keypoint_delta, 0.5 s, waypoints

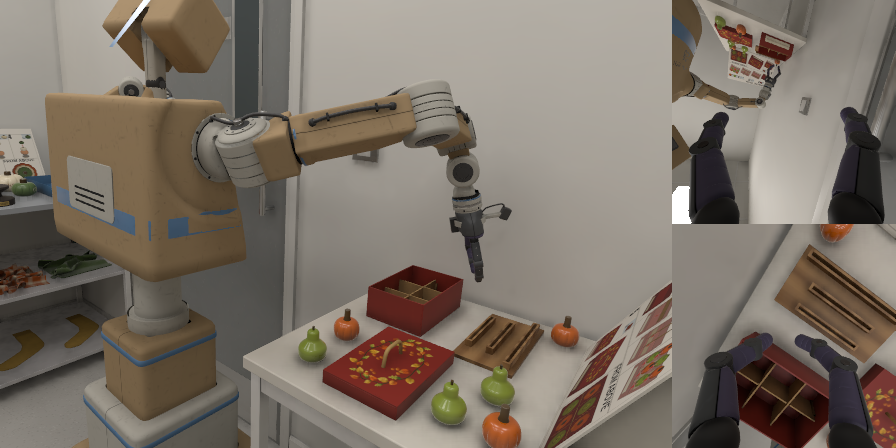R 329 333 925, 26 96 5, -10 7 -99, 25, tips 0 -21 146, 0 20 146. L -357 84 1321, 84 35 -41, 34 26 91, 126, tips 0 75 146, 0 -74 147. Base. Camera 450, 1 25 97, 100 -5 0

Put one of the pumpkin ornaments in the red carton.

R632542402558469517586462518t500500500i500500500 L501500499500500501500501501 B500500500
